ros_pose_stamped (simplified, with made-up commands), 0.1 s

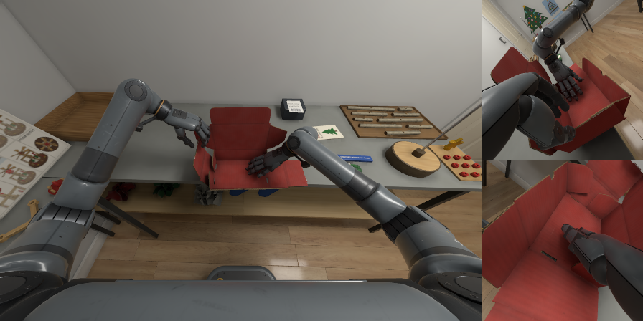R 519 -134 783, -2 -9 -100, 7 99 -10, 28, tips 59 103 74, 33 142 97, 6 153 101, -22 144 97. L 525 158 960, 0 -14 -99, -3 99 -14, 25, tips 17 -26 123, 25 -68 124, 6 -67 125, -14 -68 121. Base. Head 0 52. Camera 120 2 1370, 63 0 -78, 0 -100 0
right_pose: {position: {x: 0.5187, y: -0.1336, z: 0.7831}, orientation: {x: -0.034, y: -0.998, z: 0.048, w: 0.007}}
right_gripper: {position: 0.0284}
right_thumb: {thumb_x: 0.0586, thumb_y: 0.1029, thumb_z: 0.0743}
right_index: {index_x: 0.0333, index_y: 0.1423, index_z: 0.0967}
right_middle: {middle_x: 0.0056, middle_y: 0.1532, middle_z: 0.1010}
right_ring: {ring_x: -0.0218, ring_y: 0.1440, ring_z: 0.0971}
left_pose: {position: {x: 0.5255, y: 0.1577, z: 0.9597}, orientation: {x: -0.014, y: 0.998, z: -0.068, w: 0.001}}
left_gripper: {position: 0.0246}
left_thumb: {thumb_x: 0.0168, thumb_y: -0.0264, thumb_z: 0.1235}
left_index: {index_x: 0.0254, index_y: -0.0678, index_z: 0.1243}
left_middle: {middle_x: 0.0056, middle_y: -0.0671, middle_z: 0.1247}
left_ring: {ring_x: -0.0145, ring_y: -0.0679, ring_z: 0.1206}
base: {forward: 0.0000, left: 0.0000, turn_left: 0.000}
head: {pan: 0.000, tilt: 0.899}

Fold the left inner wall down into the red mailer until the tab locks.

right_pose: {position: {x: 0.5179, y: -0.1400, z: 0.7673}, orientation: {x: -0.039, y: -0.997, z: 0.063, w: 0.036}}
right_gripper: {position: 0.0270}
right_thumb: {thumb_x: 0.0584, thumb_y: 0.1030, thumb_z: 0.0743}
right_index: {index_x: 0.0332, index_y: 0.1424, index_z: 0.0966}
right_middle: {middle_x: 0.0056, middle_y: 0.1503, middle_z: 0.1047}
right_ring: {ring_x: -0.0217, ring_y: 0.1445, ring_z: 0.0963}
left_pose: {position: {x: 0.5375, y: 0.1249, z: 0.9696}, orientation: {x: -0.032, y: 0.997, z: -0.064, w: -0.003}}
left_thumb: {thumb_x: 0.0168, thumb_y: -0.0258, thumb_z: 0.1235}
left_index: {index_x: 0.0253, index_y: -0.0681, index_z: 0.1251}
left_middle: {middle_x: 0.0056, middle_y: -0.0665, middle_z: 0.1246}
left_ring: {ring_x: -0.0146, ring_y: -0.0684, ring_z: 0.1211}
head: {pan: -0.001, tilt: 0.897}
